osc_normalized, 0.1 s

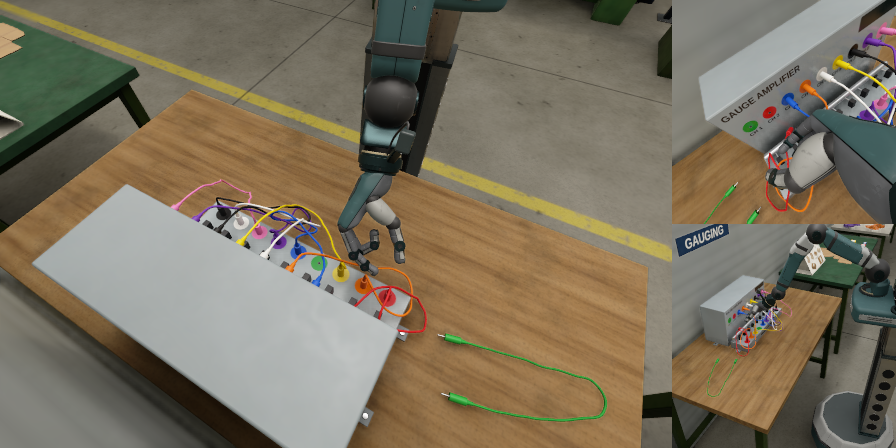R 694 123 1002, 47 67 -57, 50 -74 -46, 16, tips 15 25 124, 15 69 125, 6 43 74. Camera 929 135 1447, -51 -20 -83, -35 94 -1

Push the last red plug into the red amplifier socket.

[-0.004, 0.012, -0.003, -0.071, -0.008, 0.079, 0.67, 0.000, 0.000, 0.000, 0.000, 0.000, 0.000, 0.000, 0.000, 0.000]
